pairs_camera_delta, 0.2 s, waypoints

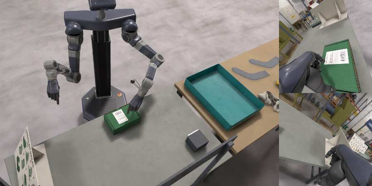R -561 43 1569, -5 77 63, 24 62 -74, 42, tips 15 8 124, 15 86 126, 7 44 74, -10 40 66, -21 39 60. L -60 117 1707, -23 62 75, 50 -59 63, 56, tips 15 1 125, 15 -96 126, 6 -44 75, -10 -40 66, -22 -39 59. Base. Camera 1528, 9 -63 -77

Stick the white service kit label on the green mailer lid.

R: position x=+0 y=+0 z=+0 grip=-1 thumb thumb_x=+0 thumb_y=-1 thumb_z=+0 index index_x=+0 index_y=+0 index_z=+0 middle middle_x=+0 middle_y=+0 middle_z=-1 ring ring_x=+0 ring_y=+0 ring_z=+0 little little_x=+0 little_y=+0 little_z=+0 | L: position x=+15 y=-6 z=+6 rotation rx=+1.7 ry=-9.6 rz=-3.9 grip=+5 thumb thumb_x=+0 thumb_y=+4 thumb_z=+0 index index_x=+0 index_y=-2 index_z=+0 middle middle_x=+0 middle_y=+0 middle_z=+0 ring ring_x=+0 ring_y=+0 ring_z=+0 little little_x=+0 little_y=+0 little_z=+0 | base forward=+0 left=+0 turn_left=+0.0
